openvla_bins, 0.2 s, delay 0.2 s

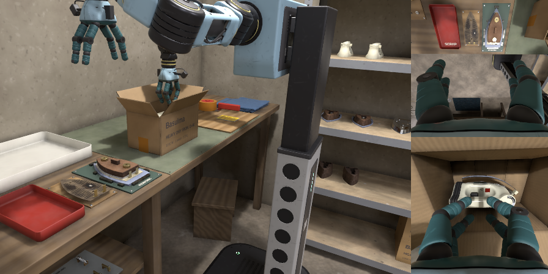R -156 -157 1325, -4 94 33, -50 27 -82, 24, tips 18 -21 133, 19 20 132, -19 20 132, -19 -18 132. L -269 -206 812, -3 94 33, 49 -28 83, 112, tips 19 66 131, 19 -66 131, -19 -66 131, -19 66 131. Base. Camera 472, 3 -94 -33

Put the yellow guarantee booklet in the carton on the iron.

149 105 141 128 128 128 153 128 128 128 128 128 128 128 128 128 128 128 128 128 128 128 128 128 128 255 128 128 128 128 128 128 128 128 128 128 128 128 128 128 128
